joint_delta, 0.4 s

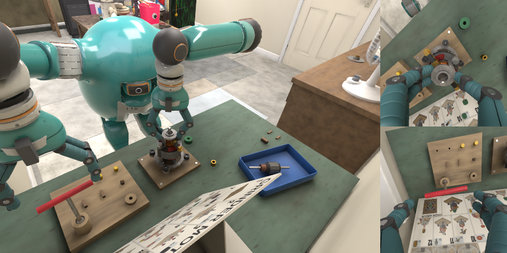R joints 138 79 -82 79 108 -107 -57, 563 -323 201, 1 0 -100, 0 100 0, 106, tips 0 -62 146, 12 61 146, -12 61 147. L joints 140 36 -78 86 -70 94 137, 475 -54 133, 0 0 -100, 57 82 0, 35, tips 0 26 145, 12 -25 146, -12 -27 146. Torso joints 315. Base. Camera 854 -263 526, -62 45 -65, 54 84 7

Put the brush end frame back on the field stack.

R500500500500500500500501t500500500i500500500m500500500 L497500498505497496502485t500489496i500508498m500510497 B500500500
